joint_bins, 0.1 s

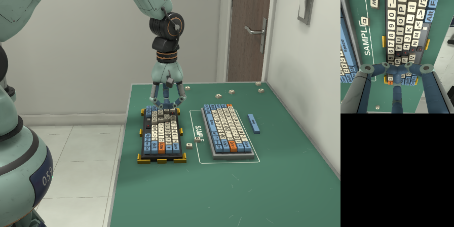R joints -32 34 108 -4 34 -119, 404 254 73, 0 0 -100, -90 44 0, 0, tips 0 -8 133, 6 3 133, -6 3 133. Torso joints 318. Base. Camera 379 -755 540, 3 90 -43, 100 -4 0

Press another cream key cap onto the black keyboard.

128 128 128 128 128 128 0 128 128 128 128 128 128 128 128 128 128 128 131 128
